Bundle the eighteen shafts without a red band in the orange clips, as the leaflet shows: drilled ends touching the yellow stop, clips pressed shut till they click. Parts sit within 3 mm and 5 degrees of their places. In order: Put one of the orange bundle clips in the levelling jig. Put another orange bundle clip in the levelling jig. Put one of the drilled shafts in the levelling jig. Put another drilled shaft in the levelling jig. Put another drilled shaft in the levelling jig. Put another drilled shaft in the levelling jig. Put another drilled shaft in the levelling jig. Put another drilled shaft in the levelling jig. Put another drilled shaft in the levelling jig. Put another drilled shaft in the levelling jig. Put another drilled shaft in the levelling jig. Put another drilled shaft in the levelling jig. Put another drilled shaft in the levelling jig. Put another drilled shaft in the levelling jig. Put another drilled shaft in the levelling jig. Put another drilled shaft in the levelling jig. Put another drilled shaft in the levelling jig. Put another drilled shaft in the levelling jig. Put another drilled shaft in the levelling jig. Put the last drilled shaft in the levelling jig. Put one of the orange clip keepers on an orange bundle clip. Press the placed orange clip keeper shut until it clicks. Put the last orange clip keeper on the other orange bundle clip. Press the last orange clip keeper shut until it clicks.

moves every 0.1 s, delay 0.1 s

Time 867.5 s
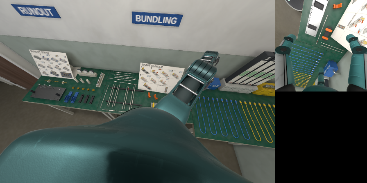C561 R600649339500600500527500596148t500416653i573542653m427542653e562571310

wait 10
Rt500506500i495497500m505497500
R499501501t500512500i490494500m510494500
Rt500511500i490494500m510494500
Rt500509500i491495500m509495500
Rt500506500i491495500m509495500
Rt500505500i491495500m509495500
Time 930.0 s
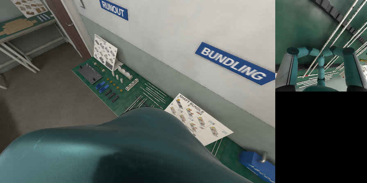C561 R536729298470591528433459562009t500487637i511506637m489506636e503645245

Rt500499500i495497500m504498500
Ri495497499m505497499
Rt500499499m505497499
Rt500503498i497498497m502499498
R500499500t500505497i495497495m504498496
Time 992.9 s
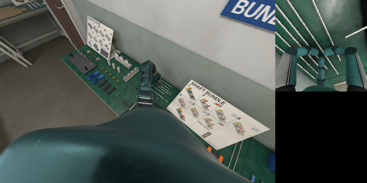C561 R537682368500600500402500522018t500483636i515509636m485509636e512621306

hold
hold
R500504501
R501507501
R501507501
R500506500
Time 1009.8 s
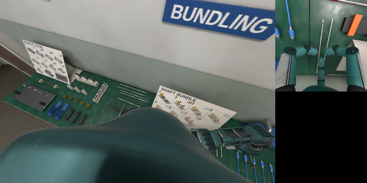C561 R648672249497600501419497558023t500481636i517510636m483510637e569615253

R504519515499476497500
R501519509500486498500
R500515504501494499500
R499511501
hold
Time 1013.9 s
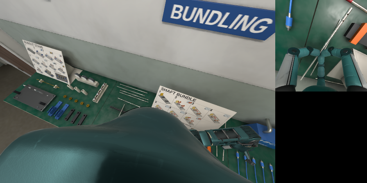C561 R640673245501600500417500556003t500488637i508504637m493504637e560624251

R449482455500541501500
R446489455500544501500
R447496459500543501500
R455499468500537501500
R465500477500530502500
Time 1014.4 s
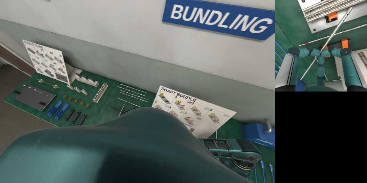C561 R614667224501600501478500598003t500488637i508504637m493504637e547633245

R477500486499520502500
R489500492499511501500
R496501497
R499501499500501501500
R499500500
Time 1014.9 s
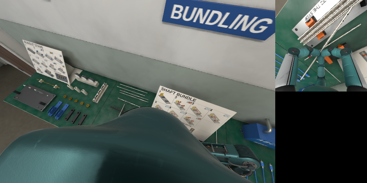C561 R607667220500600500498500600003t500488637i508504637m493504637e545634243

hold
hold
R500497500
R500492500e500491500
R500485500e500483500
R500479500e500479500
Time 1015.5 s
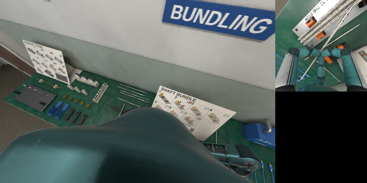C561 R607667220500600500498500600003t500488637i508504637m493504637e546633243

R500474500e502478500
R500474500e502478500
R500476500e501479500
R500480500e500480500
R500480500e500480500
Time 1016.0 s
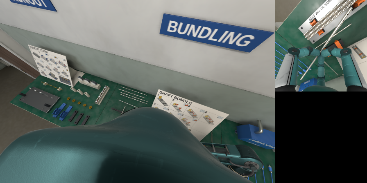C561 R607665220500600500498500600003t500488637i508504637m493504637e546633243

R500480500e500480500
R500480500e500480500
R500480500e500480500
R500481500e499480500
R500480500e499480500
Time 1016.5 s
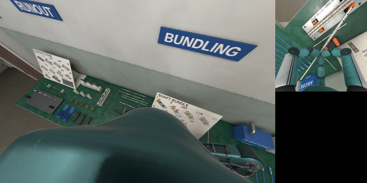C561 R607665220500600500498500600003t500488637i508504637m493504637e546633243

R499479500e500480500
R499481500e499481500
R500487500e498482500
Re498490500
hold
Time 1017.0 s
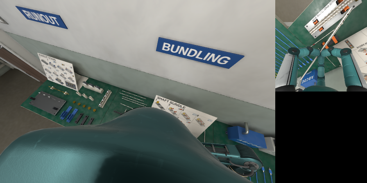C561 R607667220500600500498500600003t500488637i508504637m493504637e546634243

hold
hold
hold
R497504500500501500500
R493511499500502500500
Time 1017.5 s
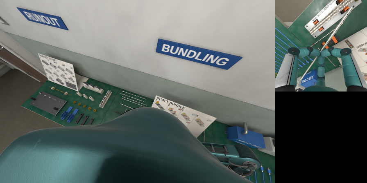C561 R607668220500600500498500600003t500488637i508504637m493504637e545634243

R482520499500506500500
R470527498500511500500
R458533498500515500500
R452537499500517500500
R453539501500517500500
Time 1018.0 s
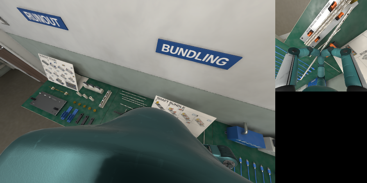C561 R589684219500600500520500598003t500488637i508504637m493504637e529641244

R460539502500515500500
R473535501500510500500
R485531501500506500500
R493523501
R498515500
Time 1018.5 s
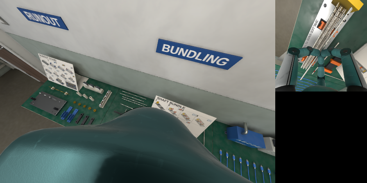C561 R576701220500600500536500593003t500488637i508504637m493504637e517644246

R500506500
hold
hold
hold
R500503501
R500507501
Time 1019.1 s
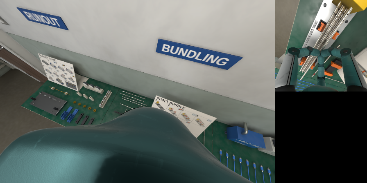C561 R576703220500600500536500593003t500488637i508504637m493504637e517644246

R498509501499500501500
R497508501
R498507501
R498506501
R497504501
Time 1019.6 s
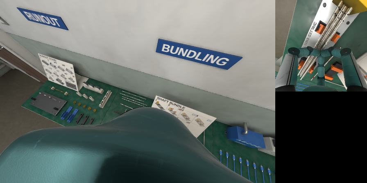C561 R575708220499600499536501593003t500488637i508504637m493504637e517644246

R496502501
R496500502
R497500502
R497500501
hold
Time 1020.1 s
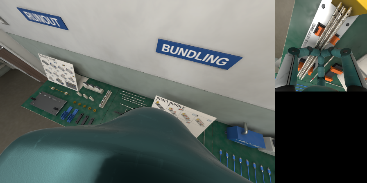C561 R574708221500600499536501593003t500488637i507504637m493504637e515644246

hold
R498500500t500503500i498499499m502499499
R499499500t500491508i510506507m490506507
R499496500t500477514i522513512m478513512
R499492500t500471513i528516513m471517513
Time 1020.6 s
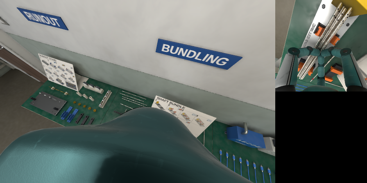C561 R574708221499600499536501593010t500486640i511506640m489506640e515644246

R499490500t500469510i527515510m472516510
R498487501500499500500t500476505i514508504m485508504
R497484504500495500500t500493501i507504502m495503501
R495482507499490499500t500502499
R492481513499484499500t500503500
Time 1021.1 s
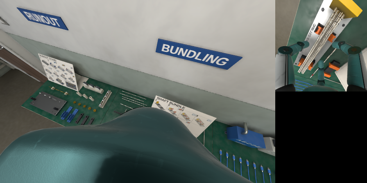C561 R573701222500600499531501595075t500453652i539522652m461523652e512645247

R490482519500478498500i499500500
R488483525501475498500
R486482530503474498500
R484481536507473499500
R482481541511472500500
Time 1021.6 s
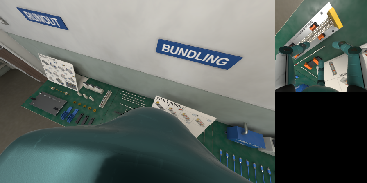C561 R567691235503600502488499599073t500456652i539522653m461523652e497645247

R478480545514471502500
R475480548516471504500
R471481550518471507500
R468482551517471509500
R465483550515471510500
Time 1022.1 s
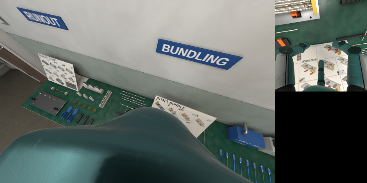C561 R553680261489596527441472575073t500456652i539522653m461523652e490644243

R462485548513471510500
R460487545509473508500
R460490541505476504500
R462493537502479499500
R464497533501482495500
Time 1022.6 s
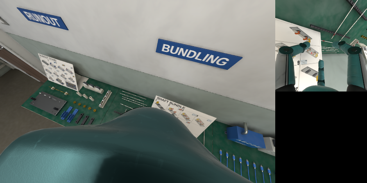C561 R532673285464589528417456534073t500456652i539522653m461523652e493644237

R466500531500485492500
R467503529500487490500
R468506529500488487500
R469510529500489486500
R468515530501490484500
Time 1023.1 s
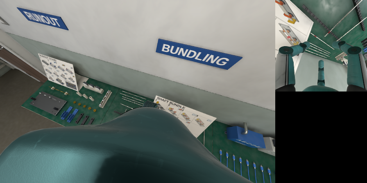C561 R514674301476596518404475509073t500456652i539522653m461523652e503644235

R468519532502491484500
R468525536502491484500
R468532540503492485500
R470538541503493488500
R475541539503493492500
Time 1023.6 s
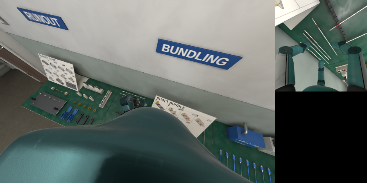C561 R498688320503598519400504493073t500456652i539522653m461523652e503645250

R481540532503495495500
R487536523502497498500
R494528512502498500500
R498521504501499500500
R500514501
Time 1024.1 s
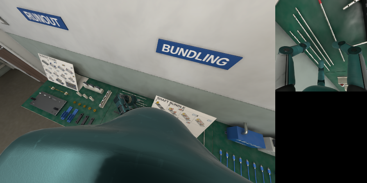C561 R491707333509597522402512486073t500456652i539522653m461523652e498644259

R500509501
hold
hold
hold
R501500499
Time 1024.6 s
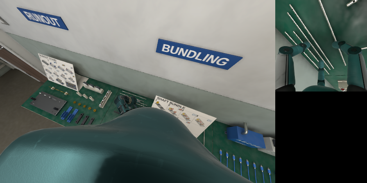C561 R491710333509597522402512486073t500456652i539522653m461523652e498644260

hold
hold
Ri496498501
hold
Ri492495498
Ri492495498
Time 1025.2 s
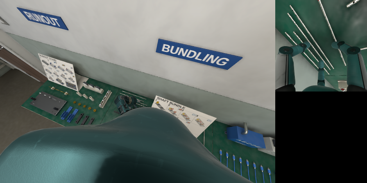C561 R491710333509597522402512486071t500456652i536521653m461523652e498644260

Ri492495498
Ri492495498
Ri492495497
Ri492495497
Ri492496497
